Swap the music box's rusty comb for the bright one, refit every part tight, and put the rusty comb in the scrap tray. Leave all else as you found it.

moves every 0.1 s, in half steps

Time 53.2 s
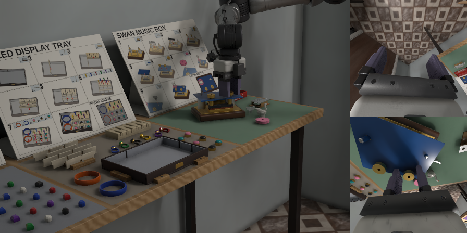C517 R539602639500600500575500566035e551542718 L674565607500600500401500513094e755528617

R500500500500524500500
hold
R500500500
hold
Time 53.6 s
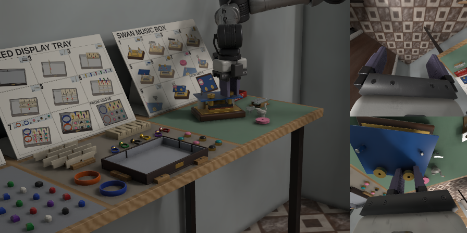C517 R539602639500600500587500550024e551542719 L674565607500600500401500513094e755528617

hold
hold
R500500500500454500500
R500500500500408500500
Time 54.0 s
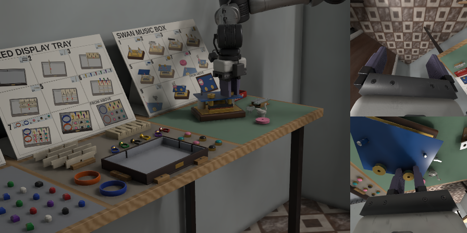C517 R539602639500600500572500569024e551542719 L674565607500600500401500513094e755528617

R500500500500394500500
R500500500500394500500
R500500500500392500500
R500500500500392500500
